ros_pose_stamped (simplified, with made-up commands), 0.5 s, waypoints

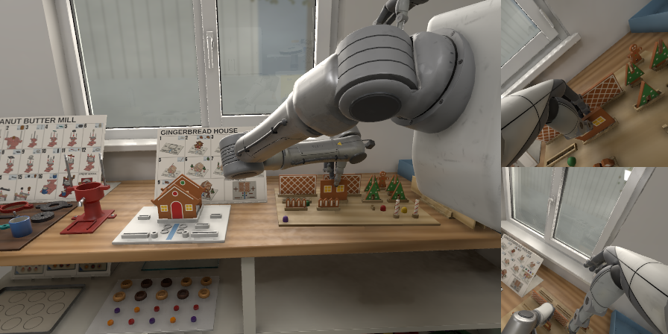R 539 -55 1395, 17 28 -94, 98 4 19, 104, tips 9 -10 133, 25 112 135, 7 113 135, -11 113 131. L 620 28 939, 6 -1 -100, -98 20 -6, 2, tips 17 -40 134, 26 -58 135, 7 -58 136, -11 -44 66. Base. Camera -309 477 1281, 95 -15 -27, -16 -99 -2
right_pose: {position: {x: 0.5390, y: -0.0549, z: 1.3952}, orientation: {x: -0.673, y: -0.721, z: -0.164, w: 0.032}}
right_gripper: {position: 0.1037}
right_thumb: {thumb_x: 0.0088, thumb_y: -0.0100, thumb_z: 0.1331}
right_index: {index_x: 0.0249, index_y: 0.1122, index_z: 0.1349}
right_middle: {middle_x: 0.0065, middle_y: 0.1127, middle_z: 0.1353}
right_ring: {ring_x: -0.0114, ring_y: 0.1131, ring_z: 0.1313}
left_pose: {position: {x: 0.6196, y: 0.0285, z: 0.9392}, orientation: {x: -0.632, y: 0.774, z: -0.022, w: 0.020}}
left_gripper: {position: 0.0022}
left_thumb: {thumb_x: 0.0167, thumb_y: -0.0396, thumb_z: 0.1343}
left_index: {index_x: 0.0259, index_y: -0.0581, index_z: 0.1352}
left_middle: {middle_x: 0.0069, middle_y: -0.0578, middle_z: 0.1357}
left_ring: {ring_x: -0.0111, ring_y: -0.0436, ring_z: 0.0660}
base: {forward: 0.0000, left: 0.0000, turn_left: 0.000}

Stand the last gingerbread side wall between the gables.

right_pose: {position: {x: 0.5388, y: -0.0547, z: 1.3951}, orientation: {x: -0.673, y: -0.721, z: -0.164, w: 0.032}}
left_pose: {position: {x: 0.6196, y: 0.1053, z: 0.9745}, orientation: {x: -0.533, y: 0.846, z: -0.024, w: 0.009}}
left_gripper: {position: 0.0000}
left_thumb: {thumb_x: 0.0178, thumb_y: -0.0548, thumb_z: 0.1293}
left_index: {index_x: 0.0247, index_y: -0.0525, index_z: 0.1334}
left_middle: {middle_x: 0.0057, middle_y: -0.0503, middle_z: 0.1316}
left_ring: {ring_x: -0.0111, ring_y: -0.0454, ring_z: 0.0612}
base: {forward: 0.0001, left: -0.0002, turn_left: 0.000}
